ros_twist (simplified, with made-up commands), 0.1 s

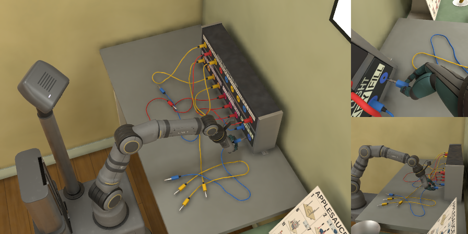R 623 46 63, 62 50 -60, 0 -77 -64, 2, tips 15 29 104, 15 50 105, 6 38 53. Base. Camera 36 -935 1580, 20 61 -77, 94 -34 -2

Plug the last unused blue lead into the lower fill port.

twist: {linear: {x: 0.000, y: 0.000, z: 0.000}, angular: {x: 0.00, y: 0.00, z: 0.00}}
gripper: {position: 0.000}
thumb: {thumb_x: 0.000, thumb_y: 0.000, thumb_z: 0.000}
index: {index_x: 0.000, index_y: 0.000, index_z: 0.000}
middle: {middle_x: 0.000, middle_y: 0.000, middle_z: 0.000}
cmd_vel: {linear: {x: 0.000, y: 0.000}, angular: {z: 0.00}}
